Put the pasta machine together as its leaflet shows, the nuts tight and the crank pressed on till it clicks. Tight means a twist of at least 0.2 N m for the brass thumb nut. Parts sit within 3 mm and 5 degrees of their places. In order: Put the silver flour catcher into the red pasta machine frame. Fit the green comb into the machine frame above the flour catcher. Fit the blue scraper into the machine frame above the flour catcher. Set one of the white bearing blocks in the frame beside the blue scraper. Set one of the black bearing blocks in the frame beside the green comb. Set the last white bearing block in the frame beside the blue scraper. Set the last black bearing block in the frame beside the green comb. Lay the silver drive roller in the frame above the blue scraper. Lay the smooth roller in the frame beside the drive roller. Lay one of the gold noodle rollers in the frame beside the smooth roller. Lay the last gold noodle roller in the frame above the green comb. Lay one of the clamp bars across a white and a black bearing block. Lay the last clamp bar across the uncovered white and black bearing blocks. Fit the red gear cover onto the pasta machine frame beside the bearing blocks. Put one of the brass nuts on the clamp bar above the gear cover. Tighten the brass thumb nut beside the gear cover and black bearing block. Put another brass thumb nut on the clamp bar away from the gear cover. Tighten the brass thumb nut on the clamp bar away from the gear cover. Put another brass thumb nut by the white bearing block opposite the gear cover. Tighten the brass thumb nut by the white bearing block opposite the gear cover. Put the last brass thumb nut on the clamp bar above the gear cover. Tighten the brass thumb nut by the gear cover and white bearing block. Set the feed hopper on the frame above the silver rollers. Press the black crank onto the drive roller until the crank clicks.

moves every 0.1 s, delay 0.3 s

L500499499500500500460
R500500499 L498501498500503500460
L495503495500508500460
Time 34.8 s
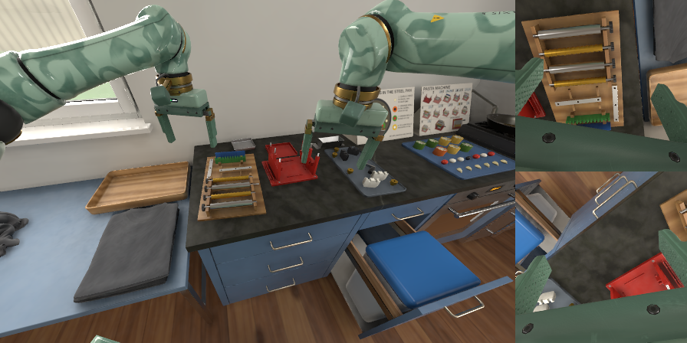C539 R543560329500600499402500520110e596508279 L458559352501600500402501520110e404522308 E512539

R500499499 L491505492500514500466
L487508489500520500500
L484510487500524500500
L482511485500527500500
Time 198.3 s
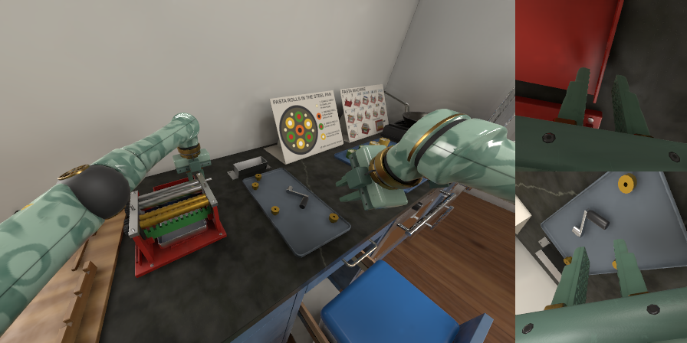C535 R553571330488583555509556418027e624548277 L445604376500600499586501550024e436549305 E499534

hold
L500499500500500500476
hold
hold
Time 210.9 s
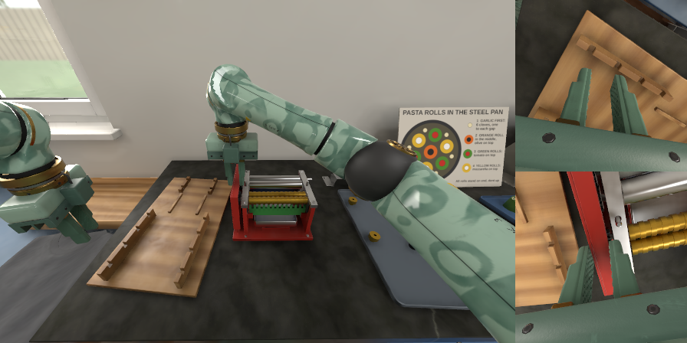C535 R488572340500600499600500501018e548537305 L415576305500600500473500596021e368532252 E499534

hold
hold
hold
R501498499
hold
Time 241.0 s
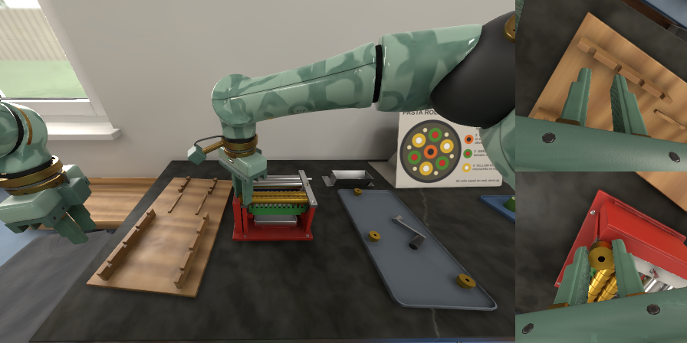C534 R493575328500600498435501576024e556504296 L415576305500600500473500596021e368532252 E499534

R500499501500454500500
R500500500500447500500
R500500499500444500500
R500500499500444500500
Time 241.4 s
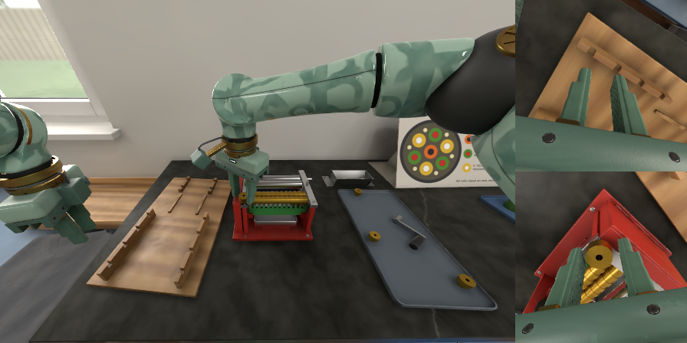C534 R493574328500600499405501533035e558509298 L415576305500600500473500596021e368532252 E499534

R500500499500444500500
R500500500500444500500
R500500500500444500500
R500500499500443500500
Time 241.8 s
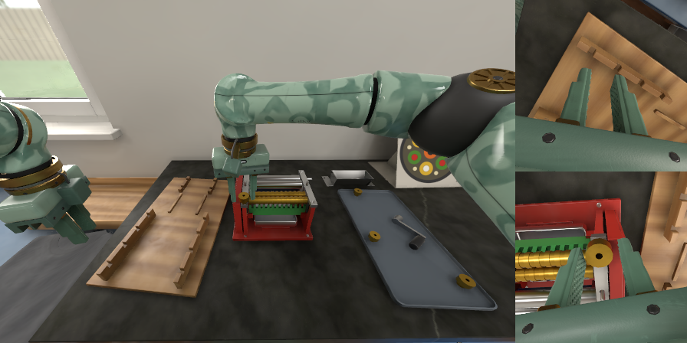C534 R493574328500600499407499462035e561518302 L415576305500600500473500596021e368532252 E499534

R501500499501443500500
R500500499501444500500
R500500499500444500500
R500500499500443500500
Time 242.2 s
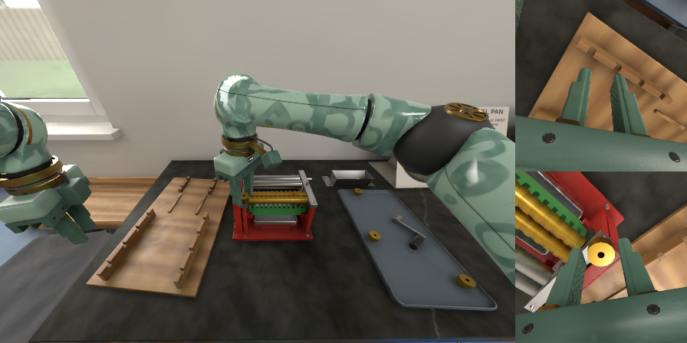C534 R493574328500600499475499403035e561527305 L415576305500600500473500596021e368532252 E499534

R500500499500443500500
R500500499501444500500e495523502
R500500499501444500500
R500500499501444500500e495515501
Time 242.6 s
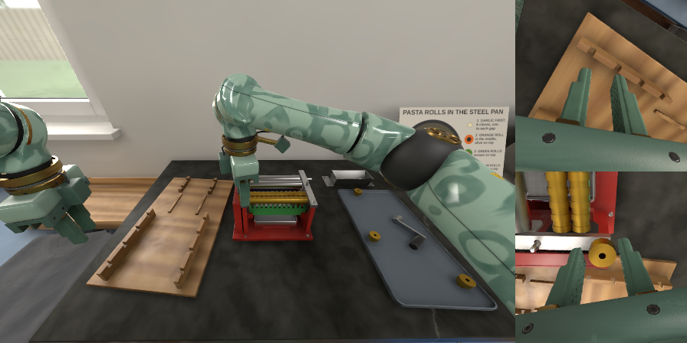C535 R493574328500600499554499416035e560535306 L415576305500600500473500596021e368532252 E499534

R500500499500443500500e498506500
R500500500500443500500e499500500
R501500500501443500500e500499500
R501500499501444500500e501500500
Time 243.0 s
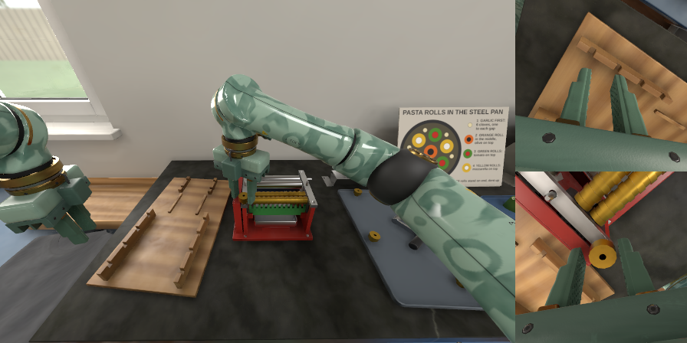C535 R493574328500600499596500473035e558542307 L415576305500600500473500596021e368532252 E499534

R500499499500444500500e500500500
R500499500500443500500e499500500
R500499500500443500500e500499500
R500500499500445500500e501499500
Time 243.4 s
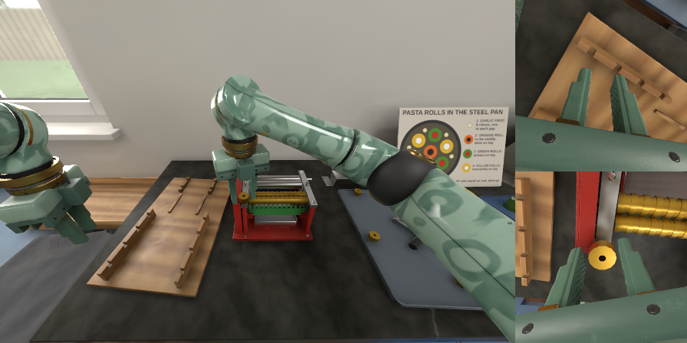C534 R493575328500600499586500552035e558542307 L415576305500600500473500596021e368532252 E499534

R500500499500450500500e501498500
R500499500500462500479
R501499500500492501500
R501500500500523500500
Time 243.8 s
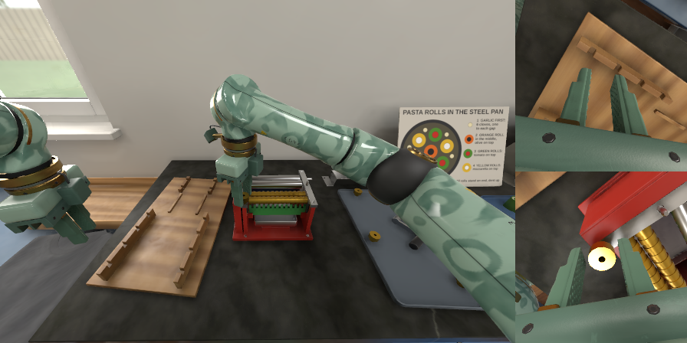C535 R493574328501600499523501597035e558541307 L415576305500600500473500596021e368532252 E499534

R501500500500544500500
R501500500500554500500
R500500499500557500500
R500500499500558499500
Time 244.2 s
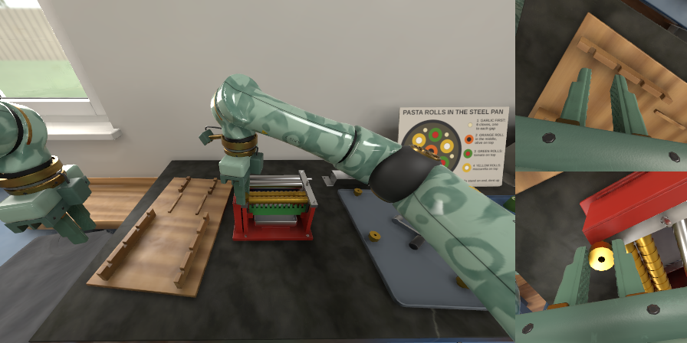C534 R493574328500600499549501587024e559538307 L415576305500600500473500596021e368532252 E499534

R500500499500558499500
R500499499500557500500
R499499499500557500500
R499499499499557500500
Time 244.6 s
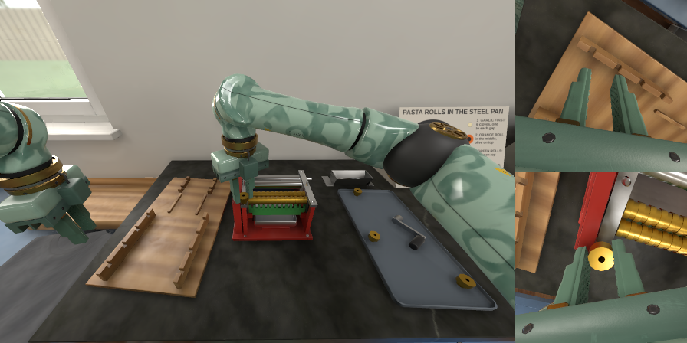C534 R493574329500600499595500532024e561529305 L415576305500600500473500596021e368532252 E499534

R499499499499557500500
R498499499500557500500
R498499499500557500500e493475491
R497499499500558500500
